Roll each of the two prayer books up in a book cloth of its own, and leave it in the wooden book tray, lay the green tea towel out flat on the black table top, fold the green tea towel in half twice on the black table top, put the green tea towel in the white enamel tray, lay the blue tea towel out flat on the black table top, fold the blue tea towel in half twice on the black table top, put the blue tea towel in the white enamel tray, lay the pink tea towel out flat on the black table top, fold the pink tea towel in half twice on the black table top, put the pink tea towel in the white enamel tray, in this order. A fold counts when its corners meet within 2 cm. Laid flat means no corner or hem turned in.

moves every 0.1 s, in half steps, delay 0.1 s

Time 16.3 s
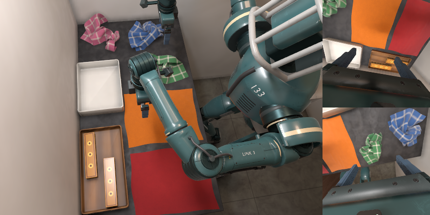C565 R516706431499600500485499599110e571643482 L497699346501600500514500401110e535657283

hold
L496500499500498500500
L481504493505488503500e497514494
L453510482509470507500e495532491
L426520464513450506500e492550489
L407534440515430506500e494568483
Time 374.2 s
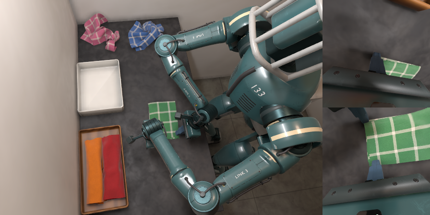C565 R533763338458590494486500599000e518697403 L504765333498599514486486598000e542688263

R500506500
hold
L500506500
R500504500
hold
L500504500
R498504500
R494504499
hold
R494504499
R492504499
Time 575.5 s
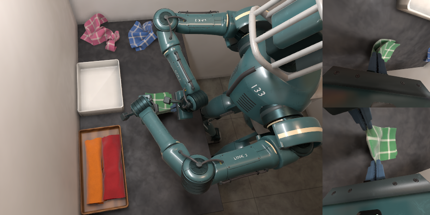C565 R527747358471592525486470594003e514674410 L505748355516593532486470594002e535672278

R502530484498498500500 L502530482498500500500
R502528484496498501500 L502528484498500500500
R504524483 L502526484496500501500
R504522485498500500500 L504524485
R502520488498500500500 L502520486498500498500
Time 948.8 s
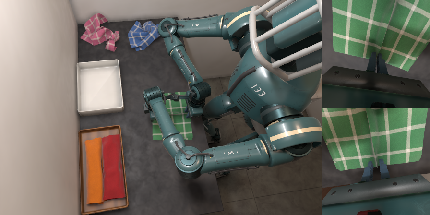C565 R546764362490599497483501599019e522705432 L511765359509600502516501401006e534692290

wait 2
R500508500500500500506
R501508504
R501506506500500500512
R499506508
R499508508500500500518
R499508508
R499508510500500500516
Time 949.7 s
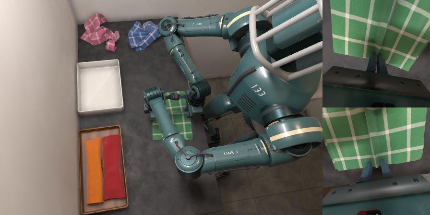C565 R546764363489599497483501599034e522705434 L511765359509600502516501401006e534692290

R499508510
hold
R499506504
R499506504500500498500
R500506502
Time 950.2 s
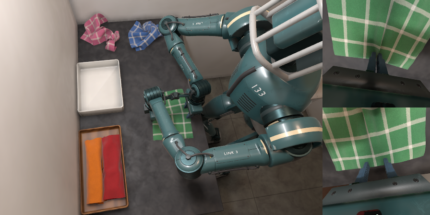C565 R545764365490599497483501599041e523704435 L511765359509600502516501401006e534692290

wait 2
R500502502
R500500500
R500496500500500500500
R500494500502502500500
hold
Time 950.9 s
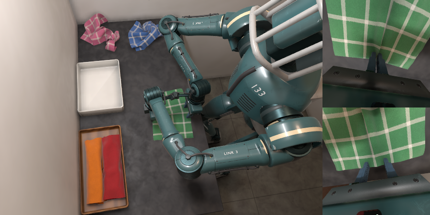C565 R545763365490599498483501599041e522704435 L511765359509600502516501401006e534692290

R498500502
R499500504
hold
R500500502
hold
hold
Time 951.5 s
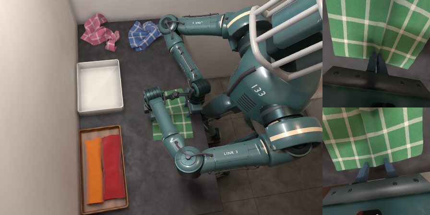C565 R545763366490599498484500599041e523704436 L511765359509600502516501401006e534692290

hold
R498502500
R498504500
R498506500
R500508500
R500508500
R500506500
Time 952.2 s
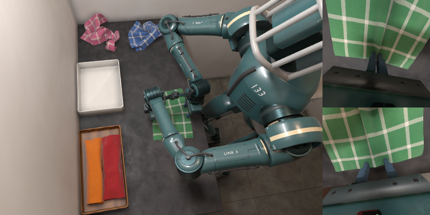C565 R545764366490599498484500599042e523704436 L511765359509600502516501401006e534692290

R500508500
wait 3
L502504498
L502500498
L502494498
L502488500
L500484500
L500484500
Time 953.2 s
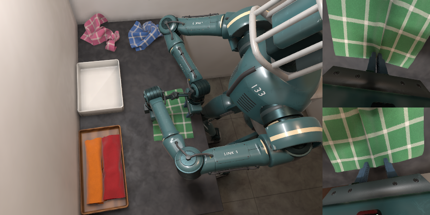C565 R545764366490599498484500599042e523704436 L511763359509600502516501401005e533691290

L500484500
L500484502
L500488500
L500492500
hold
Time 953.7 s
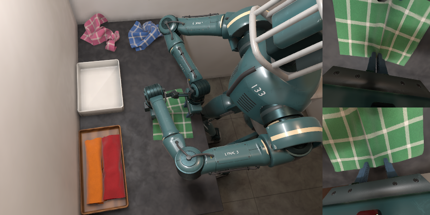C565 R545764366490599498484500599042e523704436 L511760359509600502516501401005e533689289

hold
hold
L500498500
L500494500
L500492502
L502490502
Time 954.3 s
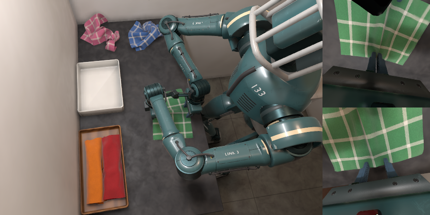C565 R545764366490599498484500599042e523704436 L511758359509600502516501401005e533689289

L502490502
L500490500
L500492500
L500494500
hold
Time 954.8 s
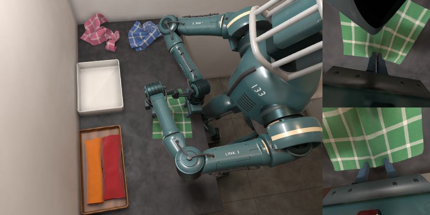C565 R545764366490599498484500599042e523704436 L512756360509600502516501401005e533687289

L498498500
hold
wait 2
R500506500500500500495
hold
hold
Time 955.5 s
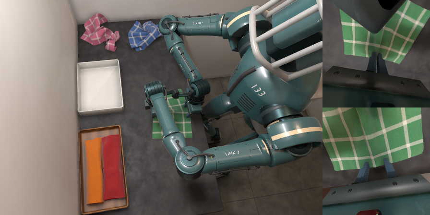C565 R545764365490599498484500599037e523704436 L512755360509600502516501401005e533687289

hold
R500508500500500500495
hold
R500506500
hold
R500506500500500500495
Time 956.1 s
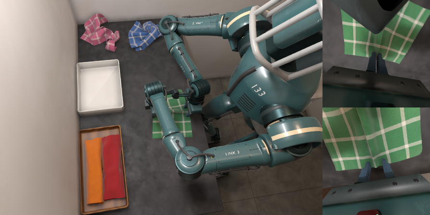C565 R545764365490599498484500599032e523704436 L512755360509600502516501401005e533687289

hold
hold
R500508502
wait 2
R500508500500500500494
R500506500
hold
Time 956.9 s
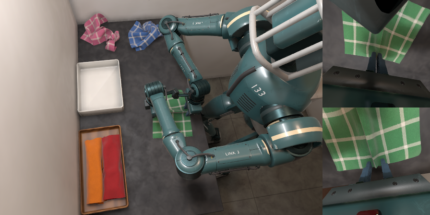C565 R545764365490599498484500599022e523705436 L512755360509600502516501401005e533687289

hold
R500506502500500500495
hold
R500506500500500500494
hold
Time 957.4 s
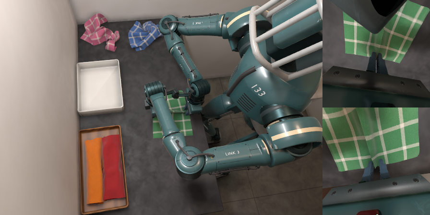C565 R545764365489599498483500599013e523704436 L512755360509600502516501401005e533687289

R502506500500500500493
R502506500500500500493
hold
R500506502
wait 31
R500508502
hold
R500506502
hold
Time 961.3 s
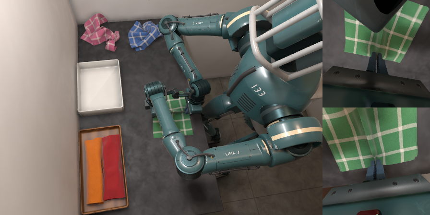C565 R545764365489599498483501599004e523705436 L512755360509600502516501401005e533687289

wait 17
R500498502 L500500500500498500500
R500488502502500500500 L498500500500496500500
R502478500
R502472500 L498498500
R500468500 L498498500
R500466500500500498500 L498496500
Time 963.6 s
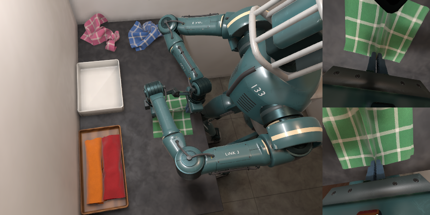C565 R545759366489599498483500599003e522702435 L511755360509600502518501402005e533687289

R502470498 L498492498
R500474500 L498486498
R498476500 L498482500
R498476500 L498478500
R498474500 L498474500
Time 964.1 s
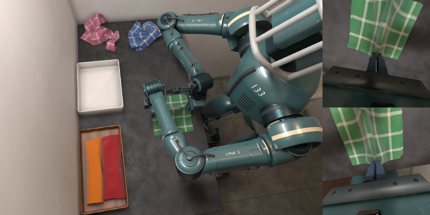C565 R545751366490600498483500599003e520699435 L511752359509600502518501402005e533685289

R496472499 L496472499
R496472501 L496470499
R496470501500498500500 L496468499500498500500
R494468501 L496470499
R494468501502498500500 L494470499
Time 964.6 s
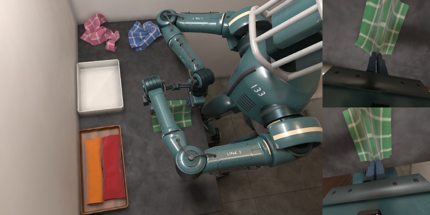C565 R544743366490600498482500598003e519694435 L510744359509600502518501402005e532681288

R494470501502498500500 L494470499500498500500
R494472501500498500500e494474501 L496472499500496500500
R496476503500496500500e496478503 L497474496
R496478503 L498476498500498500500
R496482501500498500500 L498482498500496500500
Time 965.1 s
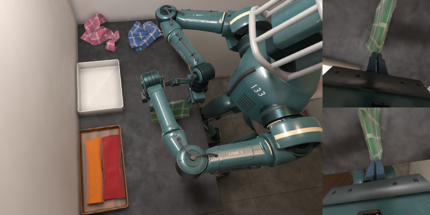C565 R543735366490600498480500598003e518689435 L508736359509600503520501402005e532677287

R496488503500496500500 L498488498
R499492504500494500500 L499490496498494500500
R499492506498492500500 L501492494498490500500
R497494508498486500500 L503494492498486500500
R497494510498482498500 L503496490498482498500
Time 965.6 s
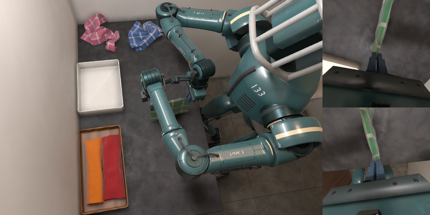C565 R542732367490599497474500597003e518687437 L508733357509600502527500404005e532675286

R496494513498478498500 L504496487498478498500
R494494515496474499500 L506494485498476498500
R494496515496472499500 L508494483498472498500
R492496517496470499500 L508496485496470499500
R490496515495470497500 L508498483495468497500
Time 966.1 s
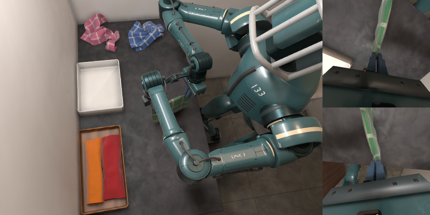C565 R541731371493599491450504586003e522686447 L510731353510599502551496414005e533674282

R488498518495470497500 L512498484495468497500
R488498516495468497500 L512498484495470497500
R488498514495468497500 L512498484495470497500
R487498512495472497500 L512498486497472496500
R487500512497474496500 L513498488497474496500
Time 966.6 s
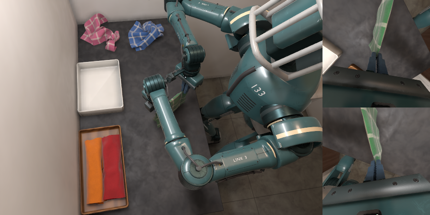C565 R537730375500599486428509569003e527686456 L513731349513599501573491432005e534674278

R489500512497474496500 L515498490497474496500
R491500511497476496500 L517500490495474495500
R495500511497476494500 L519500491495476495500
R497500508495474495500 L523500493497476494500
R499500508495474495500 L527500494497474494500
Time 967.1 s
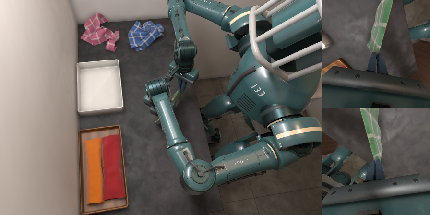C565 R535730378507599485415514551003e530686461 L518731347517599501585486449005e535674275

R501500510497474494500 L531502494497472494500
R501500510497474492500 L534502495497474492500
R503500508497474492500 L536500495497474492500
R505500507497474492500 L536500497499474492500
R507500507499474494500 L536500499499474492500
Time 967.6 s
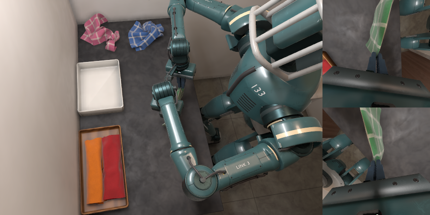C565 R536730381518597484406522526003e532687463 L528731345523597504595479475005e537674271

R507500505499476494500 L536500499499476492500e506498487
R507500505499478492500e498500498 L534500499499478492500e509494489
R507500505499480492500 L532500500499480494500
R506500503499480494500 L531500502499482494500
R506502503499482496495 L529500502499484494500
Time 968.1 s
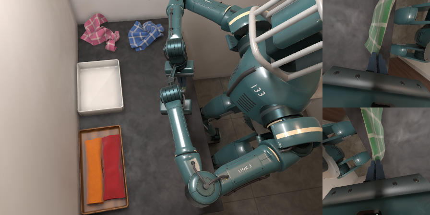C565 R538730382527596488404528505003e531688462 L537731345528596507596472495005e538674268

R506500501501486496500 L524500501501484494500
R504500501501488496500 L518500502501488496500
R502500502499492496500 L514500500500492498500
R502500502500496498500 L508500501500496498500
R500500500500498500500
